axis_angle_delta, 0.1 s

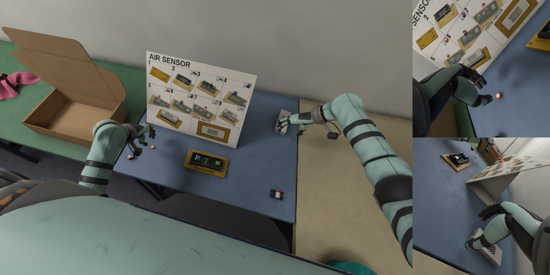R 520 -193 77, 0 0 -100, 12 99 0, 59, tips 13 4 105, 20 76 106, 5 76 105. L 336 335 65, 0 0 -100, -99 12 0, 24, tips 12 -21 104, 20 -58 106, 5 -58 105. Base. Head 16 59. Camera 60 19 683, 49 14 -86, 28 -96 0

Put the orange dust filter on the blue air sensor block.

right position: 0.0 0.0 0.0; rotation: -0.82 -0.56 0.12 0.1; thumb: 0.0 0.0 0.0; index: 0.0 0.0 0.0; middle: 0.0 0.0 0.0
left position: 0.0 0.0 -2.2; rotation: 0.14 -0.50 0.86 0.3; gripper: 2.4; thumb: 0.0 0.0 0.0; index: 0.0 0.0 0.0; middle: 0.0 0.0 0.0
base: 0.0 0.0 0.0
head: -0.1 0.0
